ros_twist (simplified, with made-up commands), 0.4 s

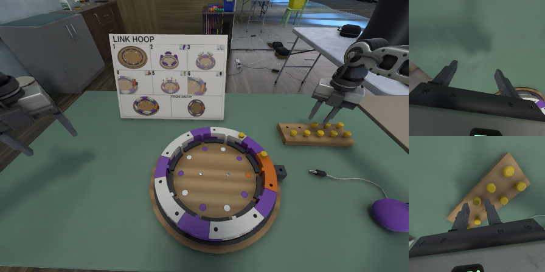R 538 -381 70, 0 0 -100, -55 -83 0, 34. L 361 391 130, 0 0 -100, 69 -72 0, 83. Base. Head 2 47. Camera 120 2 417, 68 2 -73, 3 -100 0

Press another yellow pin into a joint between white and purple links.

right_twist: {linear: {x: -0.001, y: -0.001, z: -0.023}, angular: {x: 0.00, y: 0.02, z: 0.00}}
right_gripper: {position: 0.034}
left_twist: {linear: {x: 0.000, y: 0.000, z: 0.000}, angular: {x: 0.00, y: 0.00, z: 0.00}}
left_gripper: {position: 0.083}
cmd_vel: {linear: {x: 0.000, y: 0.000}, angular: {z: 0.000}}
head: {pan: 0.00, tilt: 0.00}
